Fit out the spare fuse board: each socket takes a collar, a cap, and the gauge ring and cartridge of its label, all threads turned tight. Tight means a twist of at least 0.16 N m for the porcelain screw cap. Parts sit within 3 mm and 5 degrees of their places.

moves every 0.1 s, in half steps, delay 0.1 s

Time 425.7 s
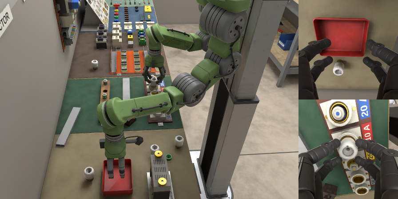C540 R511710540501600500600499506026t519479646i518521646m482520646r482480646e576671573 L476703402500600500508500400061t519538647i518462647m482462646r482538647e538652446

R502500502500392502500t500499500i500501500m500501500r500499500
R502500500500392500500t500499501i500502501m500502501r500498501
R502500500500392500500
R502502502500396500500t500501501i500499501m500499501r500501501
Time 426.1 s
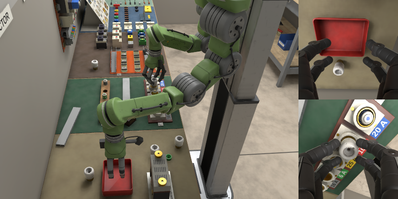C540 R511710540500600500565500576029t519478647i518522647m482522647r482478646e576673572 L476703402500600500508500400061t519538647i518462647m482462646r482538647e538652446

R502502502500410500500t500507500i500492500m500492500r500507500
R502502502500426500500i500494500m500494500r500506500
R502500500500436500500t500505498i500493498m500493498r500506498
R502500500500454500500t500506497i500489495m500489495r500510496
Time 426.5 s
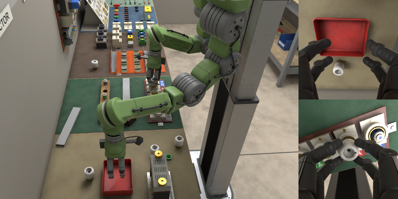C540 R511710540500600501512499599019t519484646i518519647m482517647r482483646e575674572 L476703402500600500508500400061t519538647i518462647m482462646r482538647e538652446

Rt499509496i500483493m500485494r500514494
L502498500
Ri500485494m500487495
R500500500500530500500t500508497r500511496
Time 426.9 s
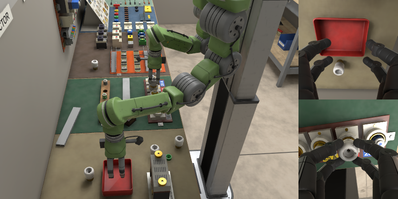C540 R511711540500600501503499600016t519485645i518517646m482515646r482486645e575675572 L476703402500600500508500400061t519538647i518462647m482462646r482538647e538652446

R500500500500574500500
R502500500500602500500
R502500500500610502500
R502500500500608502500
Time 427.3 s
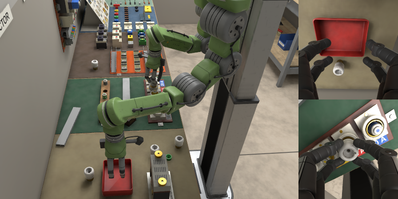C540 R511711540500600500563500577015t519485645i518516646m482515646r482486645e576673573 L476703402500600500508500400061t519538647i518462647m482462646r482538647e538652446

R502500500500608500500
R502500500500608500500
R502500500500608500500
R502498500500580500500
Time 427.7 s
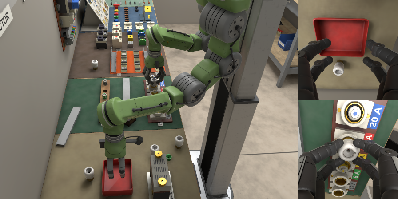C540 R511711540501600500600499508015t519485645i518516646m482514645r482486645e577670573 L476703402500600500508500400061t519538647i518462647m482462646r482538647e538652446

R502498500500538500500
Re504492504
hold
hold
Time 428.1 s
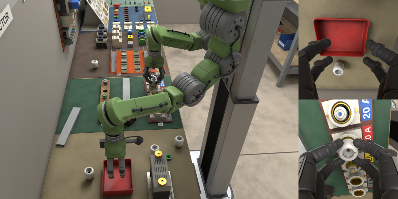C540 R511711540501600500600499492015t519485646i518516646m482514645r482486645e577669573 L476703402500600500508500400061t519538647i518462647m482462646r482538647e538652446

R502500500500506502500
R502500500500544502500
R502500500500584500500
R502500500500604500500
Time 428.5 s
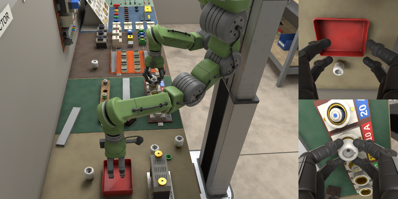C540 R511711540500600500592500461015t519485646i518516646m482514645r482485645e578668573 L476703402500600500508500400061t519538647i518462647m482462646r482538647e538652446

R502500500500608500500
R502500500500608500500i500487495m500489495r500512495
R502500498500608500500
R504500498500608500500
